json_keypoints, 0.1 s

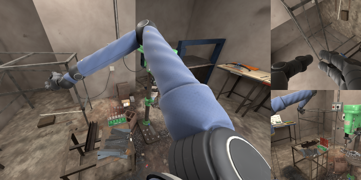R 1020 -103 740, 95 22 -24, -32 52 -79, 12, tips 0 -18 176, 15 16 178, -15 16 178. Base. Head -45 32. Camera 122 -70 1083, 60 -60 -53, -71 -71 0
{"arm": {"points": [906.5, -129.1, 768.9, 1025.1, -111.2, 753.1, 1015.0, -94.5, 727.9], "thumb": [0.0, -18.1, 176.1], "index": [15.2, 16.3, 177.7], "middle": [-15.2, 16.3, 177.7]}, "base": [0.0, 0.0, 0.000], "head": [-0.786, 0.558]}

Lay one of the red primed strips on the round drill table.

{"arm": {"points": [906.0, -122.2, 739.5, 1026.9, -118.0, 733.0, 1020.5, -99.7, 707.1], "thumb": [0.0, -18.3, 176.0], "index": [15.2, 16.9, 177.9], "middle": [-15.2, 16.9, 177.9]}, "base": [0.2, 0.2, 0.000], "head": [-0.784, 0.557]}
